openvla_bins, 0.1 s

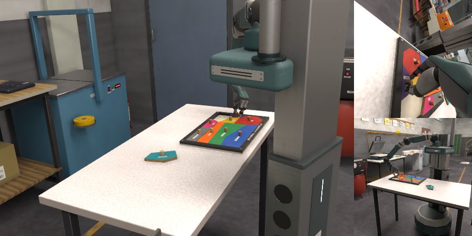R 295 -27 1707, -25 94 21, 41 30 -86, 11, tips 15 28 124, 15 65 126, 6 43 71. Base. Camera 1369, -5 -95 -32

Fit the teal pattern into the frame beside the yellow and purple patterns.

128 128 128 128 128 128 30 128 128 128 128 128 128 128 128 128 128 128 128
